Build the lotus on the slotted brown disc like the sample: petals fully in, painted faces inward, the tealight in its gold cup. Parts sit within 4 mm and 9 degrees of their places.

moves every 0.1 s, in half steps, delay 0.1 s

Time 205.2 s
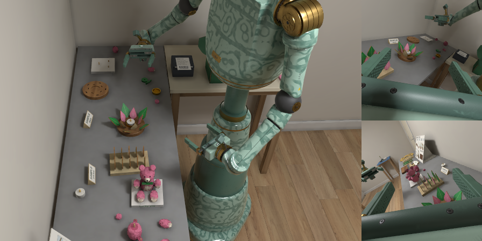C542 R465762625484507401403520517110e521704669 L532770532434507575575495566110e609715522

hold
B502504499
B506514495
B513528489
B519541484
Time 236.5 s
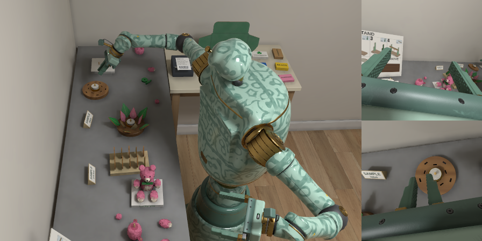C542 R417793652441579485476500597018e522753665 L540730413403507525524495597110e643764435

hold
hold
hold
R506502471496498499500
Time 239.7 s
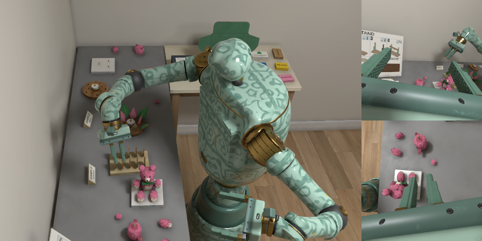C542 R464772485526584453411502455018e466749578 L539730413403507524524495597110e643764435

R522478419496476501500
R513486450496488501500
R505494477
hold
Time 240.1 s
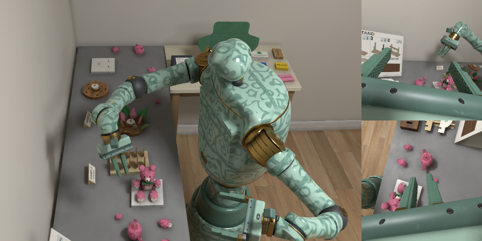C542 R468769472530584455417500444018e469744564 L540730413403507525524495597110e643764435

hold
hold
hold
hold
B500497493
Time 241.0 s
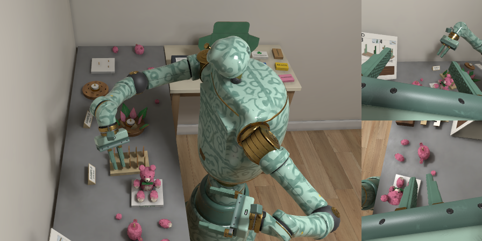C542 R460769488526584452412500453018e470744580 L526730422406507534533495594110e631764435

B496472431
B497471430
R502498500 B497472432
B497475439
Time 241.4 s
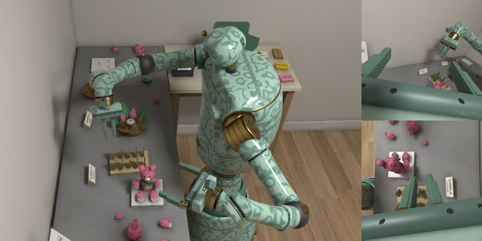C542 R449769521517584448405500469018e475744605 L503730444414507550549495587110e612764437

B497480449
B499486465
B500492481
hold
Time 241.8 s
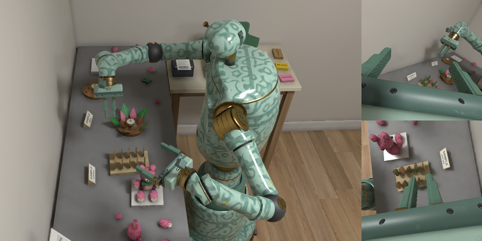C542 R446769546510584446402500483018e484744630 L488730464421507561561495579110e592764442

hold
hold
hold
hold
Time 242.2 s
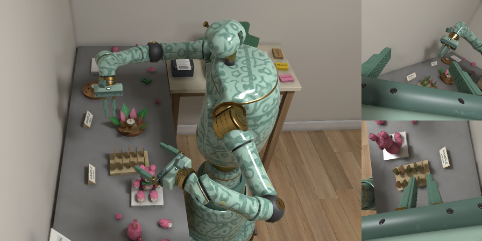C542 R446769546510584446402500482018e484744630 L489730463421507561561495579110e592764442

hold
hold
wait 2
R500500500 L500500500
R500510500e497500505 L500508500e502506500
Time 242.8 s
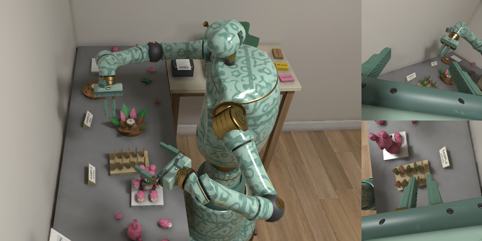C542 R446769546510584446402500482018e484744630 L488730463421507561561495579110e592764442

R500524500e491506512 L500524500e502516500
R500540502e486520515 L498538502e502532502
R498550500e486532515 L496550501500500498500e501540506
R498556500e487536513 L498554500e502544509
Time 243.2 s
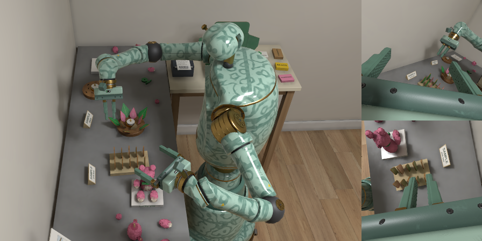C542 R445776546510584446402500482018e481748633 L488736463421507561561495579110e592770443

R502552500e487538513 L502552500e502544511
R502540500e487536512 L502542500e500540508
R500536502e486534509 L500538500e499536506
R500540500500500498500e486534509 L500540500e499536506
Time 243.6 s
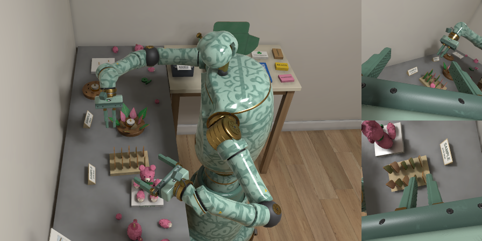C542 R445786546510584446402500483018e479756635 L488747463421508561561494579110e593779445

R502542500e485538511 L502542500e500540508
R500540500e485538511 L502542500e500540508
R502538500e485536513 L502540502e500540508
R502534500500500502500e483532513 L504534501e498538508
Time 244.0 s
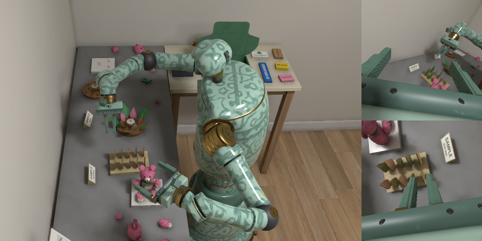C542 R445794546510584446402501483018e476762637 L488755463421508561561494579110e593785446

R502524500e485524511 L504524501500500502500e499530506
R504508499e492506507 L504510501
hold
R504496501
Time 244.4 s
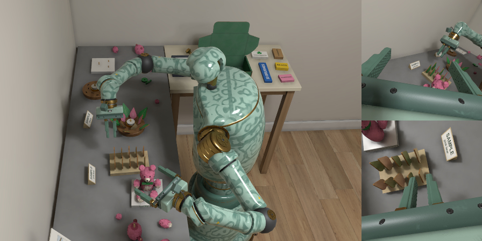C542 R445799546510584446402500483018e473766639 L488760463421507561561495579110e593791448

hold
hold
R501526496500498500500
R504548493
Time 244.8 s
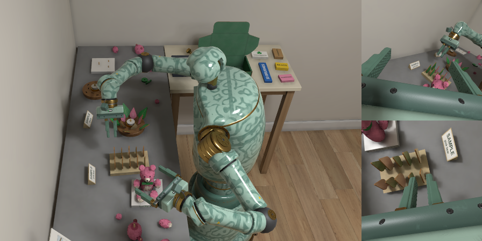C542 R446799546510584446402500482018e473767639 L488760463421507561561495579110e593791448

R507564487
R505566485
R505560485
R503544486
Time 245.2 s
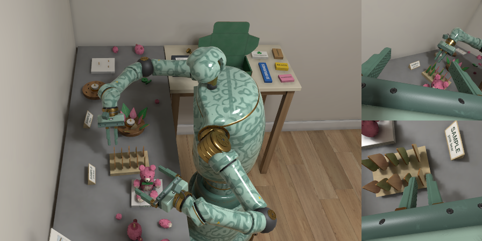C542 R447813543510584446402500482018e474774637 L488760463421507561561495579110e593791448

R502530492
R501520496
R500510498
hold
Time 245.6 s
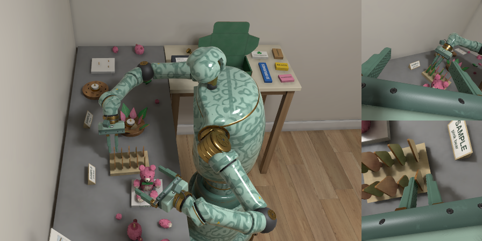C542 R447819541510584446402500482018e474777636 L488760463421507561561495579110e593791448

hold
R502500500500500500482
hold
hold
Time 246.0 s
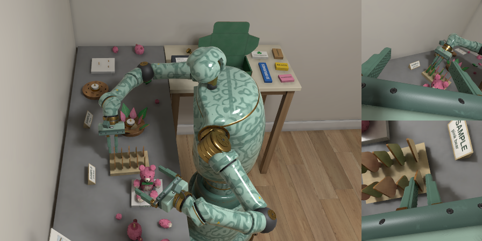C542 R447819541510584446402500482003e474777636 L488760463421507561561495579110e593791448

hold
hold
hold
hold
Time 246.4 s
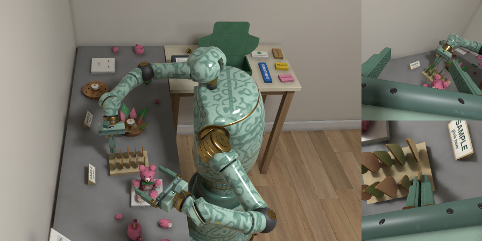C542 R447819541510584446402500482002e474777636 L488760463421507561561495579110e593791448

hold
R500472500
R499442504
R497426522500504500500
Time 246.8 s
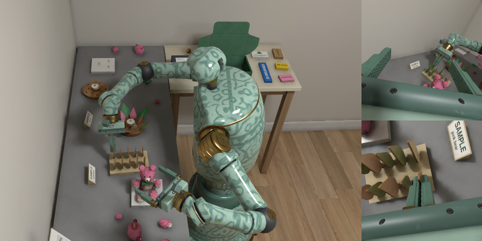C542 R447813542510584446402500482002e474774636 L488760463421507561561495579110e593791448

R491430549501512496500
R483440584500524492500
R477448614500536490500
R476460628499546487500
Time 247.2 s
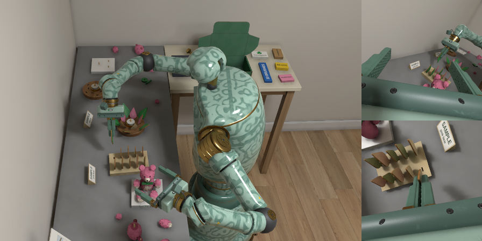C542 R443800558505583445400504498002e476767650 L488760463421507561561495579110e593791448

R475468632500552484500
R473478631498554483500
R472484635496556483500
R474492636492558482500
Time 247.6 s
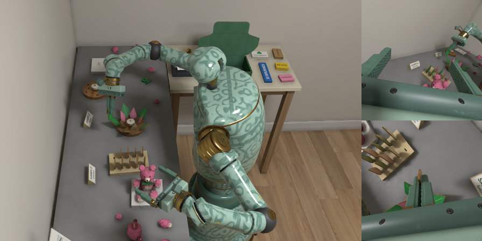C542 R438795585493582444408516536002e486767671 L488760463421507561561495579110e593791448

R472496635490558481500
R472500635488560479500
R472500635486562479500
R473500633484562480500
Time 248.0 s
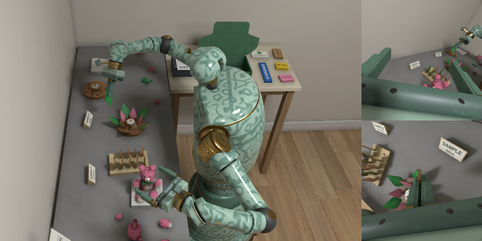C542 R432795613480579442435533569002e500768687 L488760463421507561561495579110e593791448

R473498633482560482500
R472502635480556481500
R472508635480554481500
R473516633477552483500
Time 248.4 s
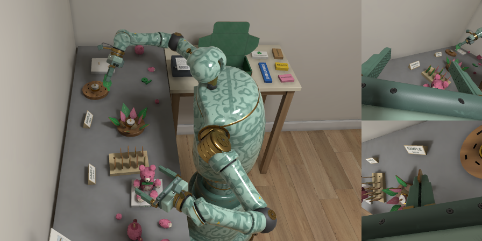C542 R425795642466574442473551582002e512770695 L488760463421507561561495579110e593791448

R476526628477550485500
R476538626477546485500
R475548622479542485500
R476558609482536488500
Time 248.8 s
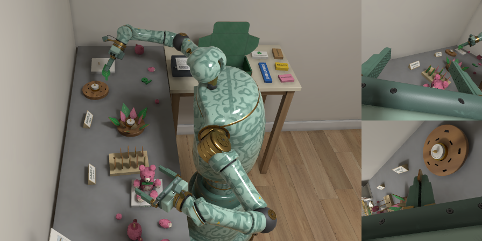C542 R420803669455569443507566574002e517772697 L488760463421507561561495579110e593791448

R479560586485526493500
R485556542493514496500
R489548504
R495530487
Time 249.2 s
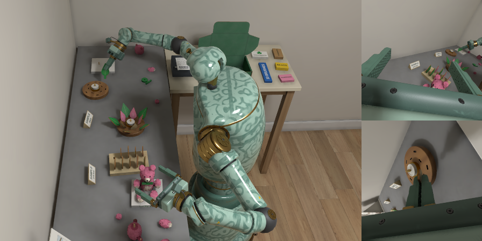C542 R416815680451567444519571568002e515776695 L488760463421507561561495579110e593791448

hold
R500500498500500500500
hold
R498500500
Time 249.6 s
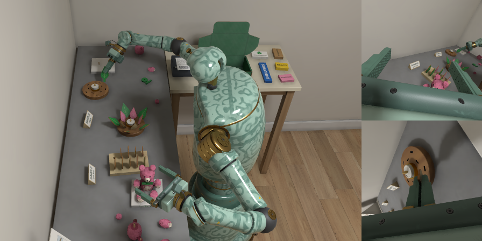C542 R416816679451567444519571568002e514777695 L488760463421507561561495579110e593791448

R486502499500500502500
R472506498
R472510498
R479510502
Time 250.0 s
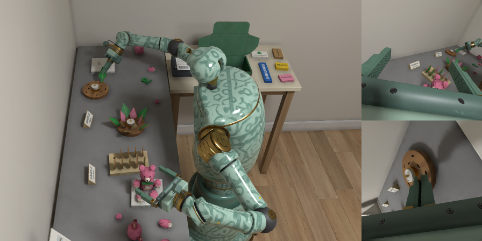C542 R412817678451567444519571568002e509778692 L488760463421507561561495579110e593791448

R489508506
R492506507
R494504507
R495504505502502502500
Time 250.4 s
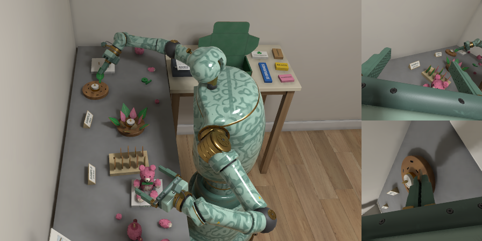C542 R410819679450567444519571568002e507778690 L488760463421507561561495579110e593791448

R502504500504510509500
R509504498506520518500
R514504493507524524500
R515504489507524526500
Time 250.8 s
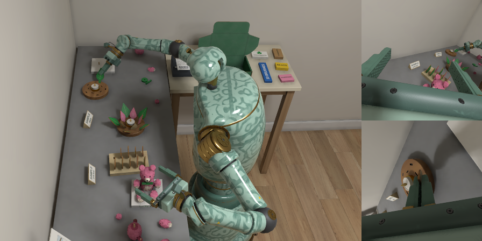C542 R411820679437562453519571568002e517781695 L488760463421507561561495579110e593791448

R512502490504516517500
hold
hold
hold
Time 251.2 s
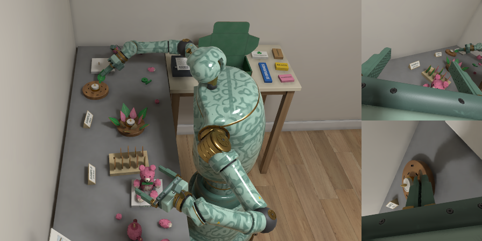C542 R412820678429558459518571568002e523781698 L488760463421507561561495579110e593791448

R500500498500502500500
R499500496
R494502499502494502500
R487502501500484502500
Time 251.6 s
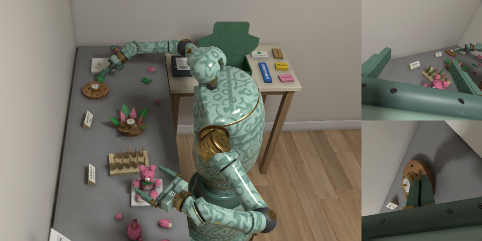C542 R412820678429558460519571568002e523781698 L488760463421507561561495579110e593791448

R481504502500474500500
R477502501500470500500
R479502502500474500500
R484502500500480500500
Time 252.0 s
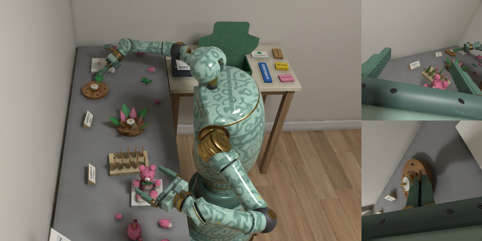C542 R408821678439558446504571570002e512783692 L488760463421507561561495579110e593791448

R494504499502494502500
R501504496502506502500
R505504497
hold
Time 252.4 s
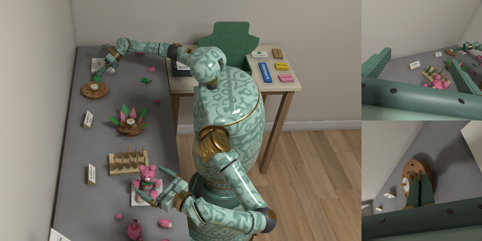C542 R407821677439557445503571571002e511784691 L488760463421507561561495579110e593791448

hold
R502500498500500498516
hold
hold
hold
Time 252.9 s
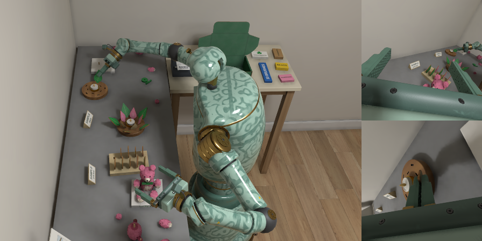C542 R407821677439557446503571571002e512783691 L488760463421507561561495579110e593791448

hold
hold
R503496505
R510482519
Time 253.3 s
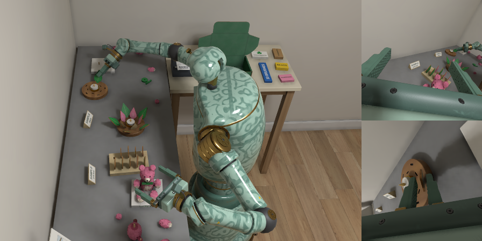C542 R407821677439558446503571571018e512783691 L488760463421507561561495579110e593791448

R519462535
R529446543
R535438534502496500500
R537440481510488502500
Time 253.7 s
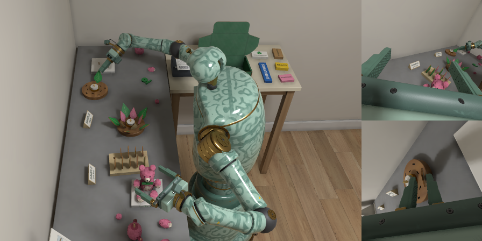C542 R411815683439558446503570571018e514780694 L488760463421507561561495579110e593791448

R536450420517478506500
R536462383525468508500
R536468373528460510500
R537476371528456510500
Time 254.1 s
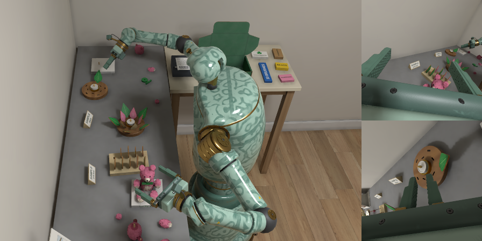C542 R419804668446563444487559579018e522774699 L488760463421507561561495579110e593791448

R537482369526454510500
R537490369526452512500
R537496369526450512500
R537500369524446513500e450496475
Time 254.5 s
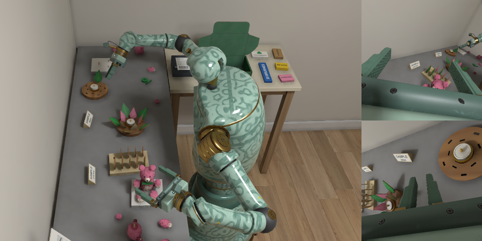C542 R427801641460571442456540580018e516774696 L488760463421507561561495579110e593791448

R538500367524442513500
R537500369522442513500
R537502369519440515500
R537502371515440514500
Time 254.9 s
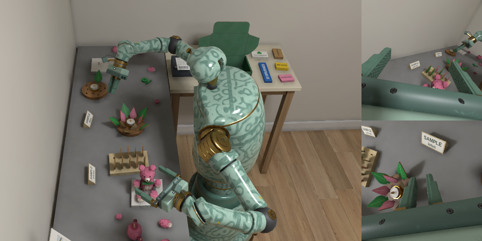C542 R435801613476578442423522560018e503773688 L488760463421507561561495579110e593791448

R537500371512442513500
R537502369510442512500
R537506369508444512500
R537508371506448511500
